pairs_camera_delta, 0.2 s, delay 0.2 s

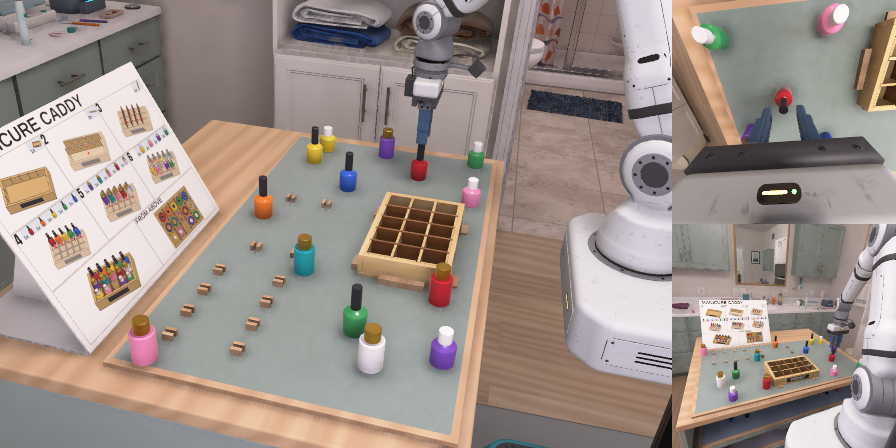R 175 -180 1319, -4 87 50, -26 47 -84, 35. Base. Camera 601, 4 -87 -50

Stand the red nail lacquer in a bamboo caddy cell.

position x=-2 y=+29 z=+17 grip=-12 | base forward=+0 left=+0 turn_left=+0.0
